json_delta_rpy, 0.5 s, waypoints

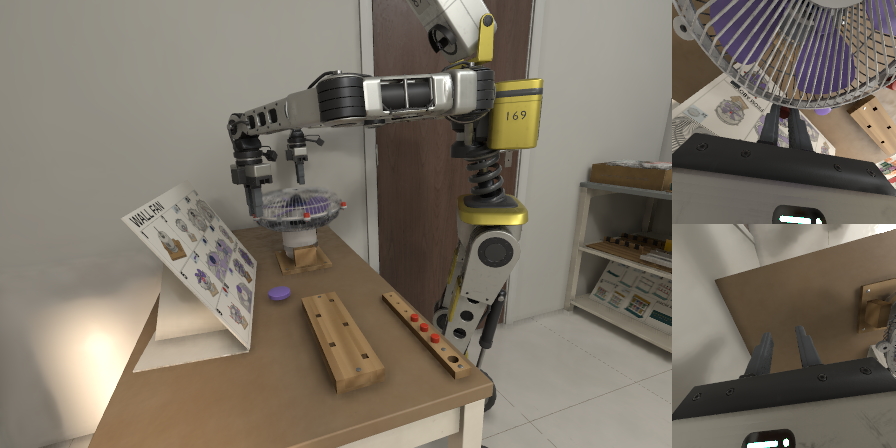R 599 -87 197, -1 0 -100, -56 83 0, 32. L 552 314 182, 0 0 -100, -90 43 0, 14. Base. Camera 101 1026 371, 30 -91 -28, -95 -30 -6

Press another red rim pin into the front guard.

{"right": {"position": {"x": -0.2, "y": 0.1, "z": 0.3}}, "left": {"position": {"x": 0.1, "y": 0.0, "z": 0.0}, "rotation": {"roll": -0.1, "pitch": 0.0, "yaw": 0.5}, "grip": 0.22}, "base": {"forward": 0.1, "left": -0.1, "turn_left": 0.0}}
